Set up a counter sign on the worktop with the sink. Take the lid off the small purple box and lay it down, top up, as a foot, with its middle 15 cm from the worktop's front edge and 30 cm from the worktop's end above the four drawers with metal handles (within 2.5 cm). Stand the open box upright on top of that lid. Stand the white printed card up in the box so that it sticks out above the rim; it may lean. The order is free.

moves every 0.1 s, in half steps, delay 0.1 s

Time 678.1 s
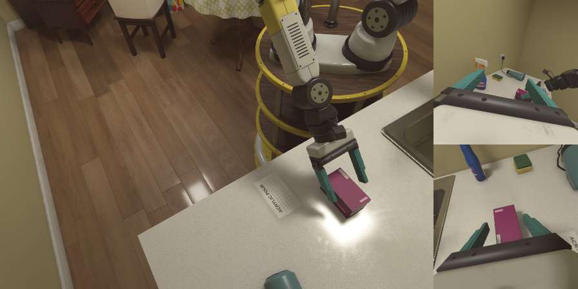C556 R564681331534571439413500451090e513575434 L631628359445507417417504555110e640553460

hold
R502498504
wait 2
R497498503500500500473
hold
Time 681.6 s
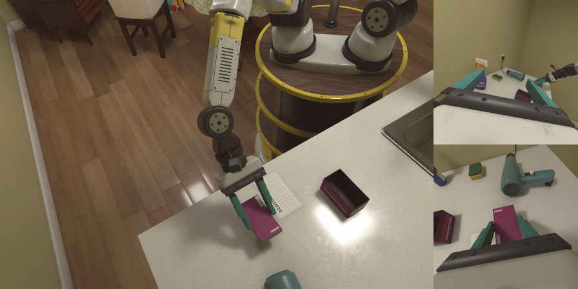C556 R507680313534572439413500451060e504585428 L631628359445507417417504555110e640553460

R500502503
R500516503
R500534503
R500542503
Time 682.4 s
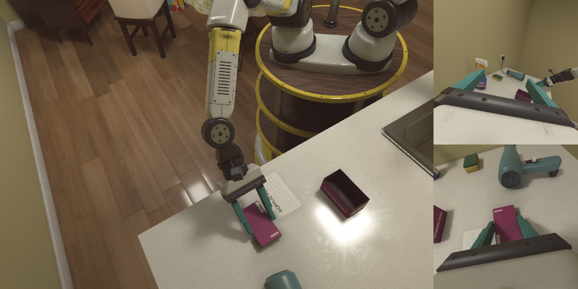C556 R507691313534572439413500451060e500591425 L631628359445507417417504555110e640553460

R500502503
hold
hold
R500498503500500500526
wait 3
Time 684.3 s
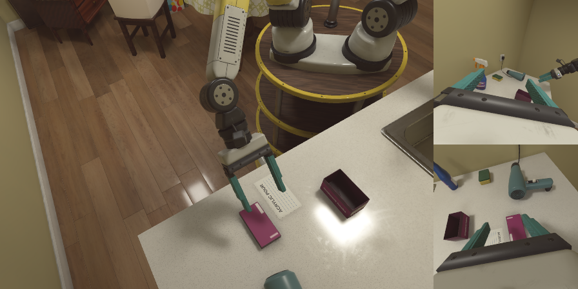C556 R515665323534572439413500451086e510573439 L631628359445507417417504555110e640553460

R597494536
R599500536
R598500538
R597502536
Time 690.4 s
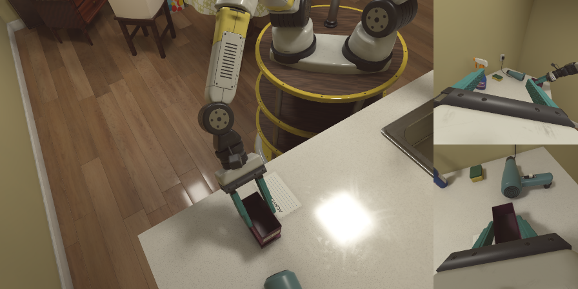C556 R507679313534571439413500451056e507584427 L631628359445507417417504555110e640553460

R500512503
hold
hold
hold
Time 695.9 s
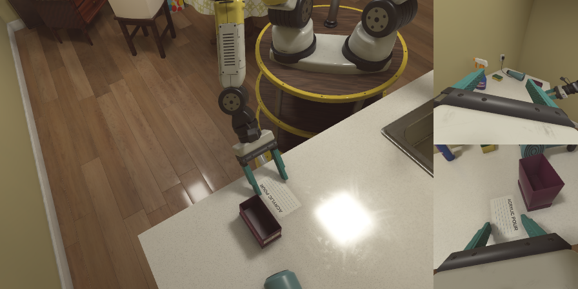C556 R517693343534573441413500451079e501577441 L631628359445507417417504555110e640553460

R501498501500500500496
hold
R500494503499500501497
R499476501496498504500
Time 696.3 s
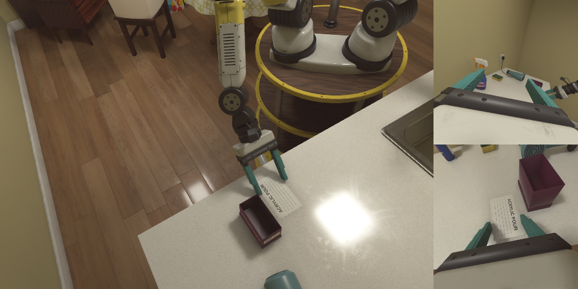C556 R517693343533573441413500451076e501576441 L631628359445507417417504555110e640553460

R497456500495496509500
R497444497495494517496
R497438492494490524509
R494440486493490529500
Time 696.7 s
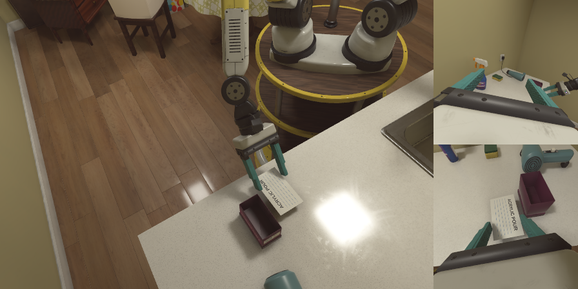C556 R517682341527575439416487447076e508570446 L631628359445507417417504555110e640553460

R492446482493488531500
R491450481492486533500
R491452481493486534500
R491454481496488534500
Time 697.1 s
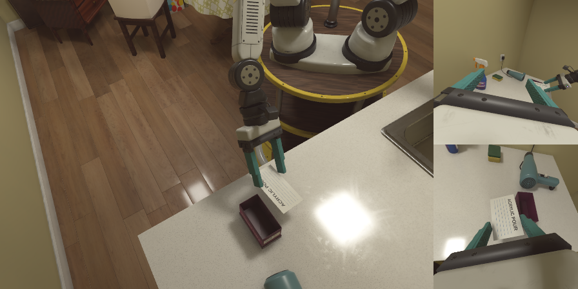C556 R515671337515576437428465440076e518564448 L631628359445507417417504555110e640553460

R492456482497488533500
R491460483499486534500
R491464483500486535500
R492468485502486534500
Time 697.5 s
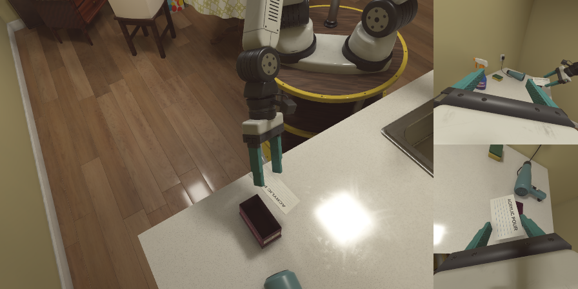C556 R513662333502578437447448434076e529562448 L631628359445507417417504555110e640553460

R491470483503486532500
R491472483506486532500
R492472485507486534500
R491474486507484534500
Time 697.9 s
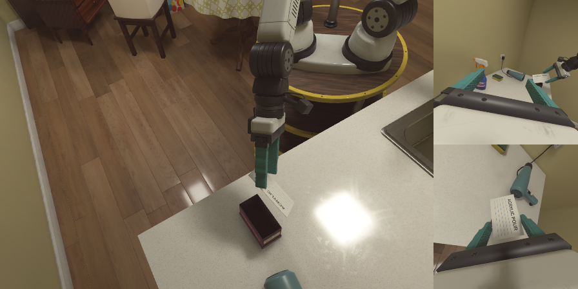C556 R511656329489579440469440427076e540561445 L631628359445507417417504555110e640553460

R489478485509484532500
R489480485511486532500
R492482485513486531500
R494484486514484529500
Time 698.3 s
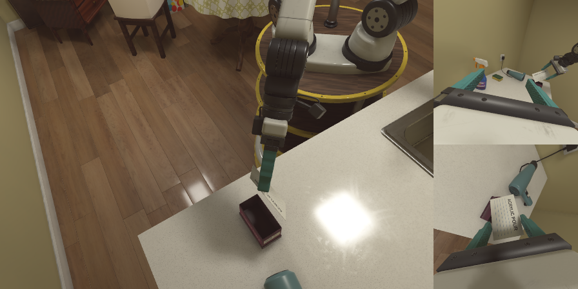C556 R509651325477580444493442419076e549564441 L631628359445507417417504555110e640553460

R491488486517484529500
R491490486518484527500
R491492486520484526500
R489496488521482524500
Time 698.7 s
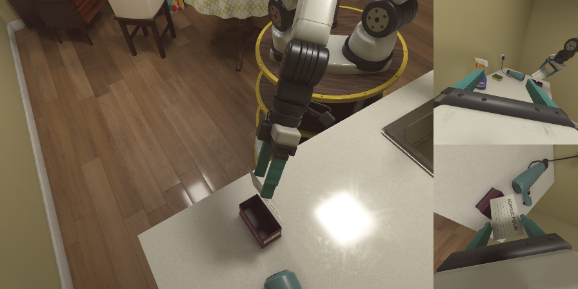C556 R507649321467581452515454412076e554568435 L631628359445507417417504555110e640553460

R491498486522482523500
R494498486522482523500
R492498488522482523500
R492500488522484520500
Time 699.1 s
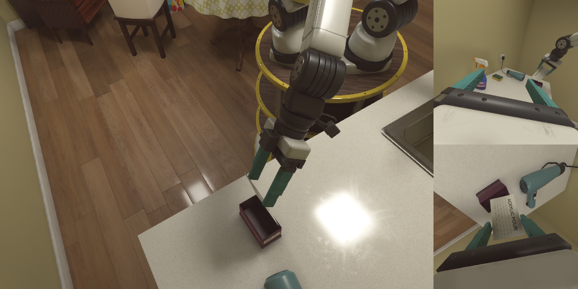C556 R506649318458582461534474409076e556573428 L631628359445507417417504555110e640553460

R492502488522484517500
R492502488521486516500
R492502490519488515500
R494500495515490511500
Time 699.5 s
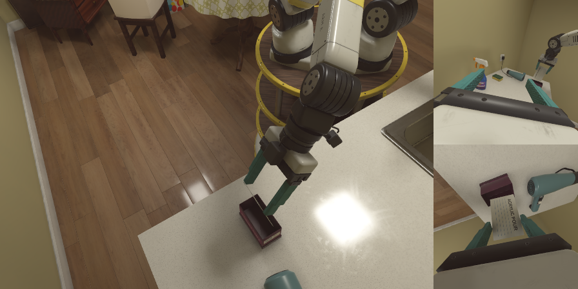C556 R504650315452582470546494411076e556580421 L631628359445507417417504555110e640553460

R497500497509492508500
R497500500504496504500
hold
R499498501500500500500
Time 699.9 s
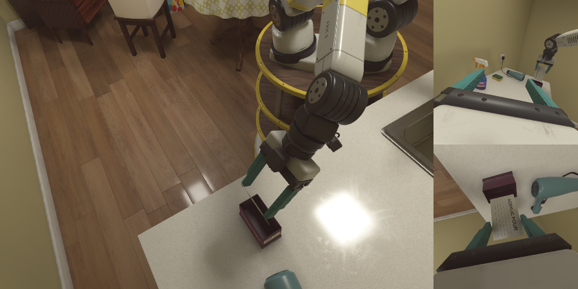C556 R504650314450582472549500413076e556582419 L631628359445507417417504555110e640553460

R500498503
R499502504
R499518504501500499500
R500534503503500494500
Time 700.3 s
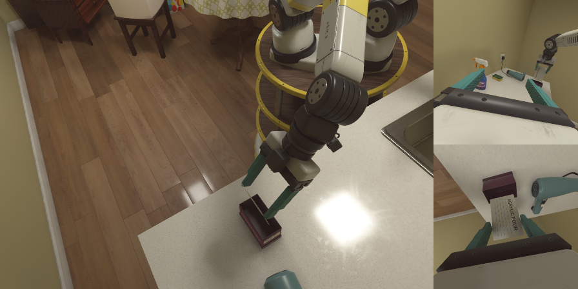C556 R504652314450582472549500413076e556582418 L631628359445507417417504555110e640553460

R502546504504500493500
R500552506504500493500
R502550504503500494500
R502540504503500494500
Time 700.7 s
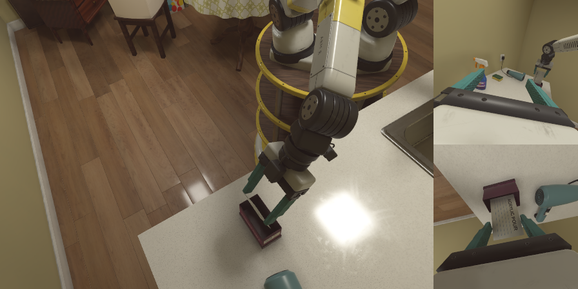C556 R505663314454585475549500413076e555585416 L631628359445507417417504555110e640553460

R502530504501500496500
R499520504500500497500
R500510503
hold
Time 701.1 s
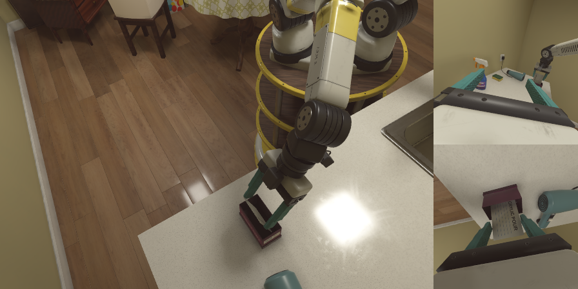C556 R505668314456586475549500413076e554586414 L631628359445507417417504555110e640553460

hold
R500498503501500499526
hold
hold
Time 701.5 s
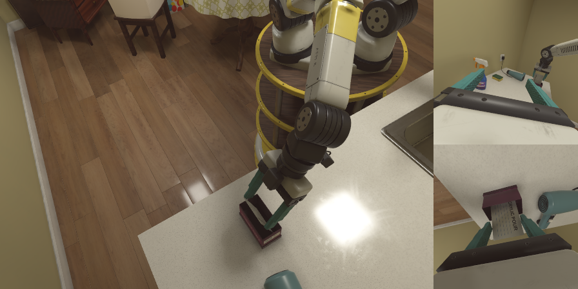C556 R505668314457587476549500413076e554587414 L631628359445507417417504555110e640553460

hold
hold
hold
hold
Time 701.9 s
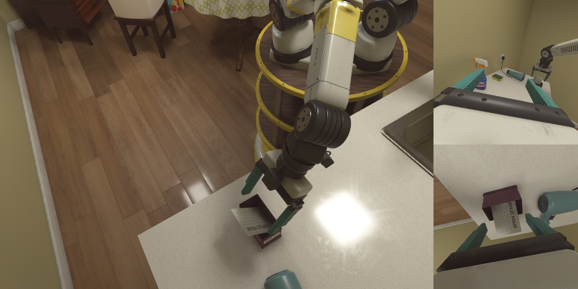C556 R505668314457587476549500413102e554587414 L631628359445507417417504555110e640553460

R505486507
R513468512
R522450517
R529438521
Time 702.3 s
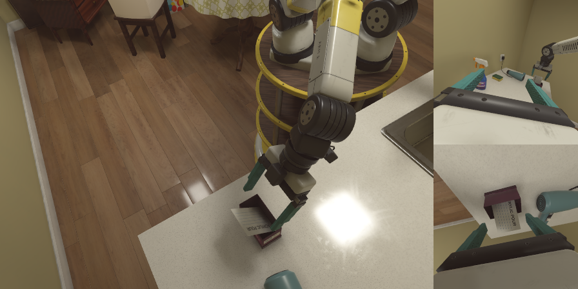C556 R508662316457587476549500413102e555583417 L631628359445507417417504555110e640553460

R533430535
R537428552
R533434571
R528446582500500500500
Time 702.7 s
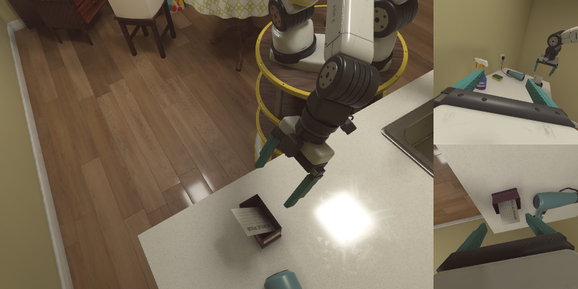C556 R516647326457587475549500413102e559572429 L631628359445507417417504555110e640553460

R520460585
R517470577
R512476565
R510482552
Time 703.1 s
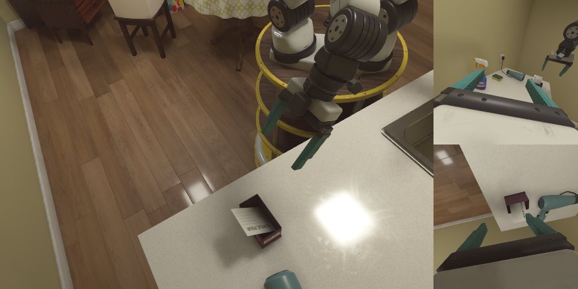C556 R520639343457587475549500413102e559562446 L631628359445507417417504555110e640553460

R504488534
hold
R499498504
hold
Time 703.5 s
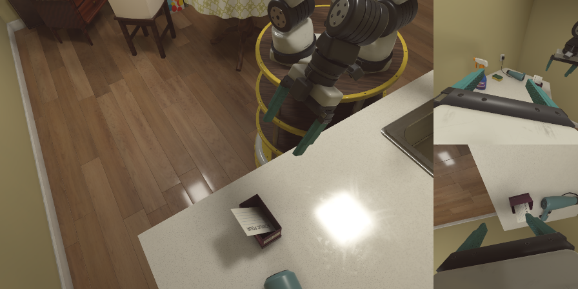C556 R521638347456587476549500413102e558560449 L631628359445507417417504555110e640553460

hold
hold
hold
hold
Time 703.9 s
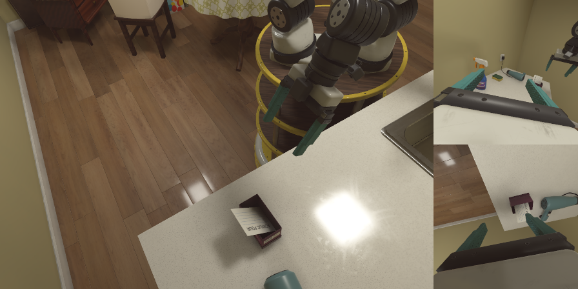C556 R521638347456587476549500413102e558560449 L631628359445507417417504555110e640553460

hold
hold
hold
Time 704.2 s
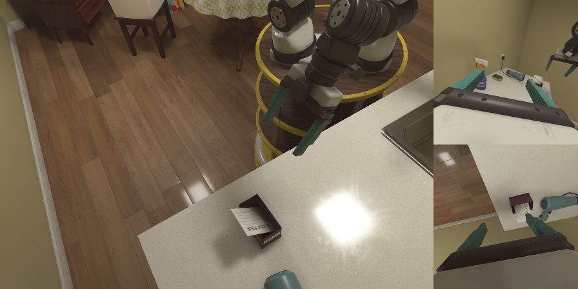C556 R521638347456587476549500413102e558560449 L631628359445507417417504555110e640553460

hold
R499500504
done
